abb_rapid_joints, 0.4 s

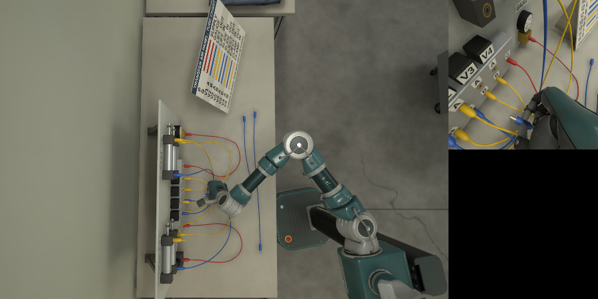R joints 99 68 -109 105 -113 76 -34, 557 -340 117, 39 34 -85, -5 -92 -39, 0, tips 17 35 106, 18 56 108, 7 45 63, -10 43 56, -21 38 54. Torso joints 718. Camera 467 -436 1320, -1 -7 -100, -98 18 0
MoveAbsJ [98.8,67.8,-109.1,104.6,-113.4,76.0,-34.0], vmax, fine, tool0;
g_MoveTo 0.3;
Set_thumb [17.4,35.2,105.8];
Set_index [18.5,56.4,108.1];
Set_middle [6.8,44.6,62.6];
Set_ring [-10.4,42.9,56.1];
Set_little [-20.6,38.1,54.2];
Set_torso [718.2];

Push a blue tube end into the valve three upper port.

MoveAbsJ [95.7,62.3,-108.2,91.8,-111.0,73.2,-35.1], vmax, fine, tool0;
g_MoveTo 0.0;
Set_thumb [21.3,56.8,91.8];
Set_index [23.7,36.2,92.9];
Set_middle [6.8,44.6,62.5];
Set_ring [-10.7,43.1,55.6];
Set_little [-19.8,38.5,53.8];
